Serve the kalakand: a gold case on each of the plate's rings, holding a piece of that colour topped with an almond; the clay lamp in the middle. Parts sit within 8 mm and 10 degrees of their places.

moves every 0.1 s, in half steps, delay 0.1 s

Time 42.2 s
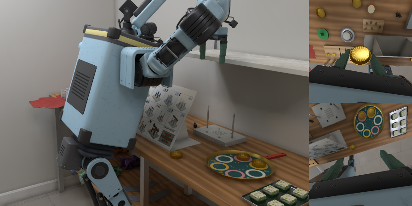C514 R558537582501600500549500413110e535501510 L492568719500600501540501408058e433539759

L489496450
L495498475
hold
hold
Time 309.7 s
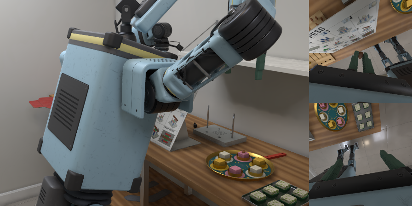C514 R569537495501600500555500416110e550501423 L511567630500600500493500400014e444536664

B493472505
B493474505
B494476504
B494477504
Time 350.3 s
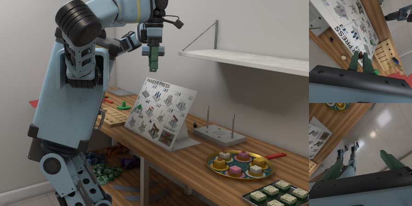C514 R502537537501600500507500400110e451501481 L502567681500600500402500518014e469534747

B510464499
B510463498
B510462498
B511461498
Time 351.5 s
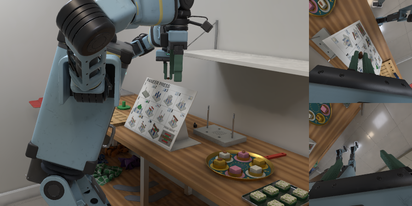C514 R518537485501600500505500400110e466501431 L520567630500600500402500519014e488534697

B510464499
B509466498
B509467498
B509468499
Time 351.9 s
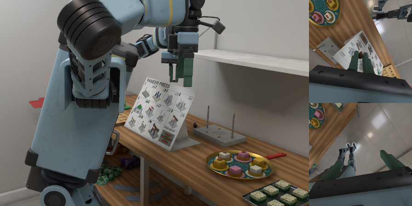C514 R523537470501600500505500400110e471501416 L525567614500600500402500520014e493534681

B508470499
B508471499
B507473499
B507476499
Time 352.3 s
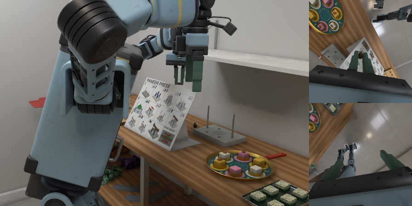C514 R528538455501600500505500400110e474501403 L530567600500600500402500520014e498534668

B506478499
B505480499
B505482500
B504484500
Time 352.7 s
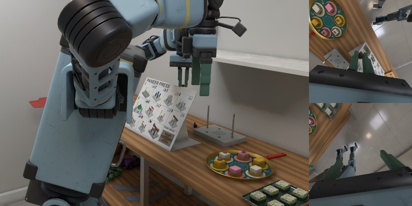C514 R530537448501600500504500400110e477501394 L533567592500600500402500520014e501534659

B504487499
B503490499
B502492500
B501495500
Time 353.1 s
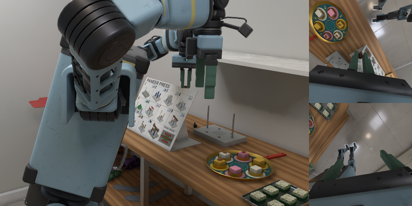C514 R532537442501600500504500400110e478501389 L534567587500600500402500520014e503534654

B501498500
hold
hold
hold
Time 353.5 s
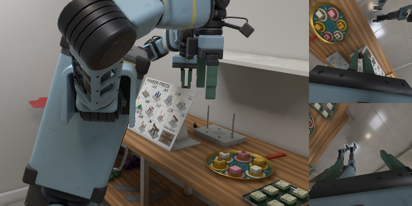C514 R532537442501600500504500400110e479501388 L535567587500600500402500520014e503534654

hold
L503500499
L514508494500496500500
L530518484500490500500
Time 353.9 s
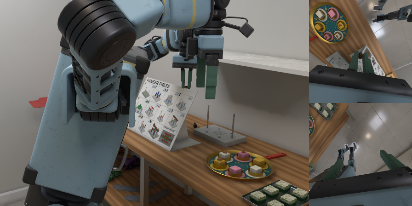C514 R532537442501600500504500400110e479501388 L536567586500600500402500519014e504534653

L557532472500480500500
L582546461500472500500
L595554453500468500500
L602558449499464497500e566514445
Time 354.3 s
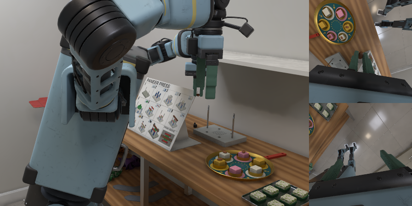C514 R532537442501600500504500400110e479501388 L552577579499600500400499500014e516537645

L604560449499464497500e563514440
L604558451498464499500e561520435
L602562451500464500500e559524428
L602568451501466498500e553528425
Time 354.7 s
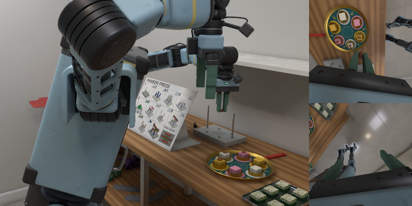C514 R532537442501600500504500400110e479501388 L574590568499600500404499473014e530541631

L597576451499468497500e550534423
L592584456499468497500
L584594462501472498500
L572600466501476498500
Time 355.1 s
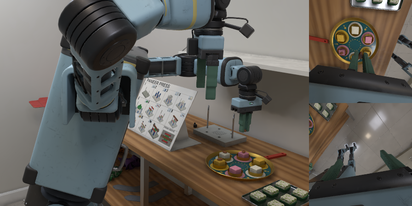C514 R532537442501600500504500400110e479501388 L594609559499600500413499451014e540550613

L552606475499482497500
L537604482499488497500e510550449
L521580492499494497500
L508550496
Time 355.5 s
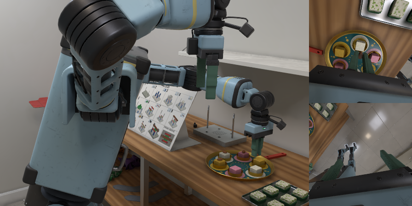C514 R532537442501600500504500400110e479501388 L603629555500600500418500443014e543561602

L503526499500498500500
hold
hold
hold
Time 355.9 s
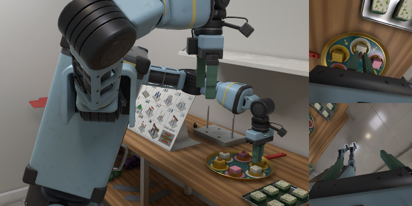C514 R532537442501600500504500400110e479501388 L603633555500600500418500442014e543563600

L499510502
L499520502501502498500
L499522502
L500518500
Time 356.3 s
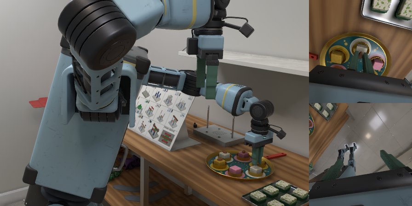C514 R532537442501600500504500400110e479501388 L603636555501600500418501443014e542564600

hold
hold
L500500500
hold
L500500500500500500510
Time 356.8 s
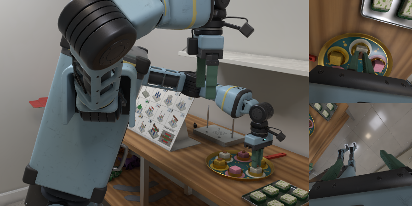C514 R532537442501600500504500400110e479501388 L603637555500600500418501443014e542565600

hold
hold
hold
L500498500
L500484500
